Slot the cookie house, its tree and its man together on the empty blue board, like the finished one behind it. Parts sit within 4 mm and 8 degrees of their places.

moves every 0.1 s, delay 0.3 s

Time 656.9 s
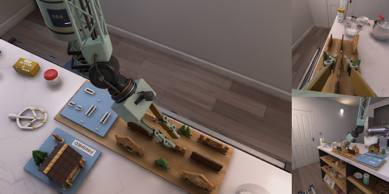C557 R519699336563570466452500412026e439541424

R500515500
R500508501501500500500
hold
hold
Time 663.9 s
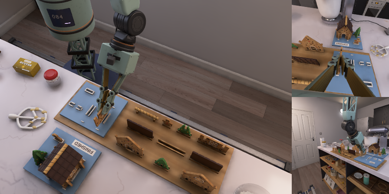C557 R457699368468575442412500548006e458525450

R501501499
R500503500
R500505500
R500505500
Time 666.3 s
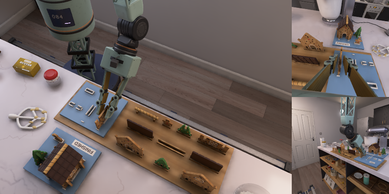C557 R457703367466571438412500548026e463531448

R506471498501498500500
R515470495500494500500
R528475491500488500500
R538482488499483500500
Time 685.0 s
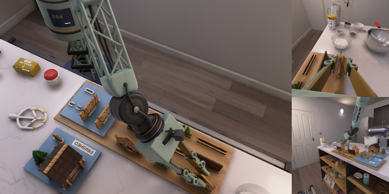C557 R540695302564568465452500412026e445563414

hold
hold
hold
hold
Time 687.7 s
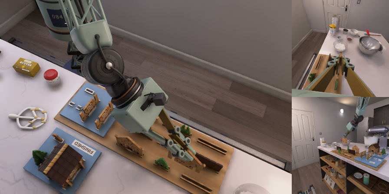C557 R524663312564568463451499413007e433533427

R453496531
R453498531
R453500530
R453501531
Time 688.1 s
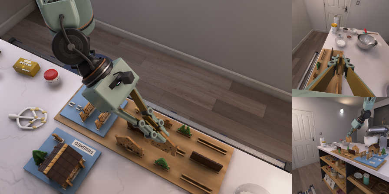C557 R505659324564567463451499413007e422520434

R452501531
R453503531
R453505530
R454507530
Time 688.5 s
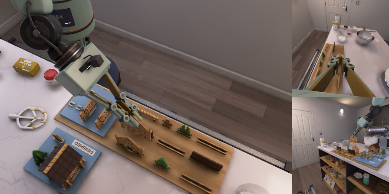C557 R485658336564567463451499413007e410510440

R456507529
R460510526
R465512523
R469514520
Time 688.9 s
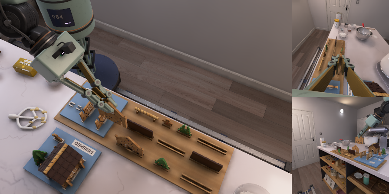C557 R465659348564568463451499413007e399504444

R473517518
R477522515
R483525511
R491523506501500500500
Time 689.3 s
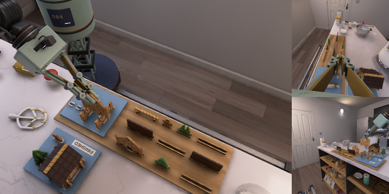C557 R450663358564568464452499412007e391503445

R497518502
R499510500
hold
hold
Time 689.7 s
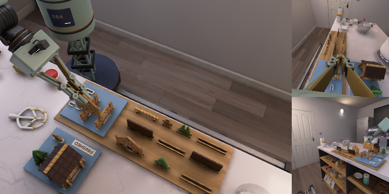C557 R443673363564568465452500412007e386507440

hold
hold
hold
hold
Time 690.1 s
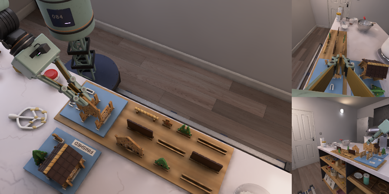C557 R443675363564568465452500412007e386509438

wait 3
R500502500
R499503500500499501500
R499505500
R500505500
R500506500
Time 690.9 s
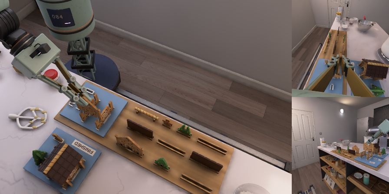C557 R443675363564568465452500412007e386509438

R500506500
R500505500
R500506500
R500506500
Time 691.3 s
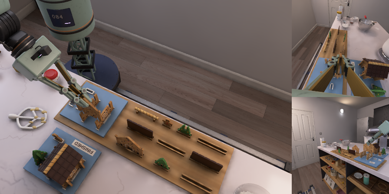C557 R443678363564569466453500412007e386510436

R500506500
R500506500
R500506500
R500506500
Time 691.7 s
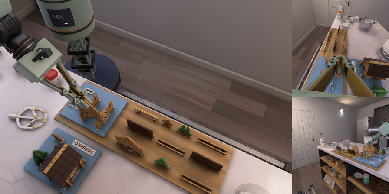C557 R443680363564569466453500412007e386512434

R500505500
R500505500
R500506500
R500506500
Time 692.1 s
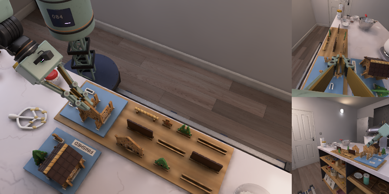C557 R443683363564569466453500412007e386514433

R500506500
R500506500
R500506500
R500506500
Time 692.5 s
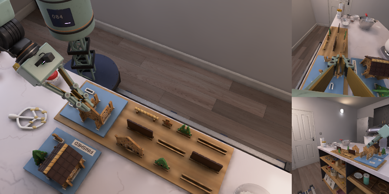C557 R443685362564569465453500412007e387515431

R500505500
R500505500
R500505500
R500506500
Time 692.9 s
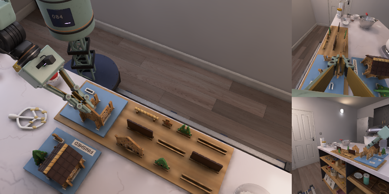C557 R443688363564569466453500412007e387517429

R500506500
R500506500
R500505500
hold
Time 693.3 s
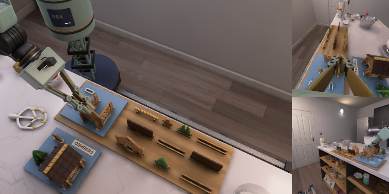C557 R443690362564569465453500412007e387519427

hold
hold
hold
hold
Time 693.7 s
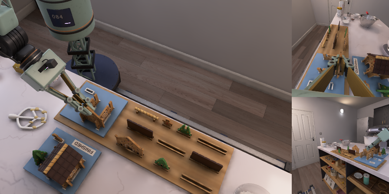C557 R443692362564569465453500412007e387521426

hold
hold
hold
R500500500500500500519
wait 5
R500496500
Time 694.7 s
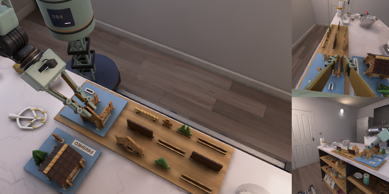C557 R443692362564569465453500412026e387521426

R500488500
R500480501
R500475501
R500473500
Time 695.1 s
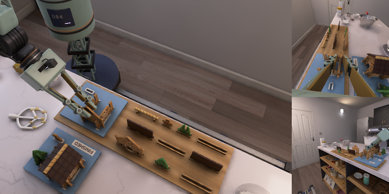C557 R443691362564569465453500412026e387520426

R501472499
R509474493
R522478484
R535484475501500501500
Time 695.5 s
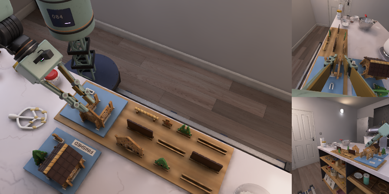C557 R443680363564569465452500412026e387513433

R541492470
R543497468500501501500
R543502467500501501500
R542503468
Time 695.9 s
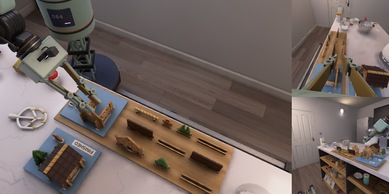C557 R453672355563570466453500412026e391508439

R539506470499501500500
R534509474499501500500
R528513480499501500500
R520515485
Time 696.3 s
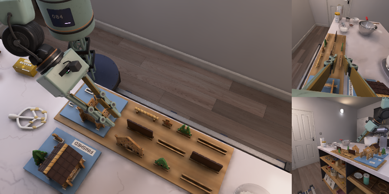C557 R470673342562572468453501412026e403513435

R510516492
R503512498
hold
R499502500
